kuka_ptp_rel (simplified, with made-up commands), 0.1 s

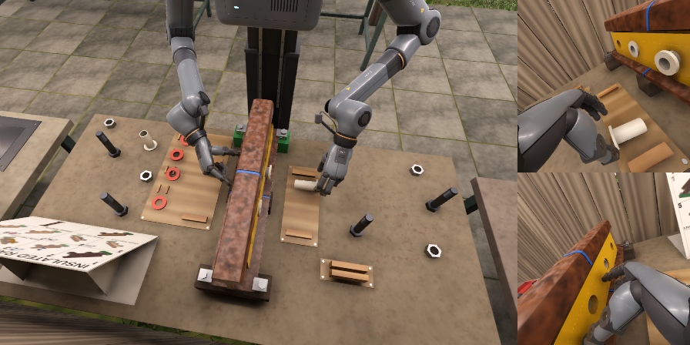R joints -17 21 -24 116 48 -37 34, 439 -47 114, -3 87 -50, 99 -3 -11, 66, tips 17 -10 123, 29 101 125, 6 44 75, -13 40 67. L joints -18 53 -34 123 4 -43 59, 409 217 73, 0 -19 -98, -100 1 0, 60, tips 16 -8 124, 27 -84 125, 6 -85 125, -13 -40 67. Torso joints 773. Base. Camera 840 87 795, -51 -8 -86, -15 99 0

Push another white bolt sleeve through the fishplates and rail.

R: PTP_REL {A1 -0.03, A2 0.06, A3 0.02, A4 0.02, A5 0.11, A6 0.04, A7 -0.06}
R: GRIP(51.2)
R: SET_index({index_x -0.1, index_y -1.1, index_z 0.4})
L: PTP_REL {A1 -0.33, A2 1.10, A3 0.50, A4 -0.85, A5 1.95, A6 2.59, A7 -0.24}
L: GRIP(60.0)
